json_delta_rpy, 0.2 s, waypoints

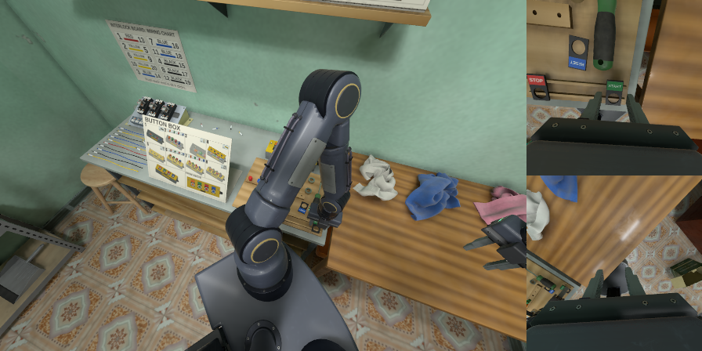R 523 -118 1061, 0 0 -100, -8 -100 0, 39. L 333 186 824, 0 0 -100, 64 -77 0, 44. Base. Head 60 55. Camera 9 62 1557, 29 49 -82, 86 -50 0

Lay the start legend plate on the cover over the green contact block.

{"left": {"position": {"x": -0.1, "y": 0.5, "z": -14.8}, "rotation": {"roll": 0.0, "pitch": -0.1, "yaw": 0.1}}, "base": {"forward": -0.1, "left": 0.0, "turn_left": 0.0}}
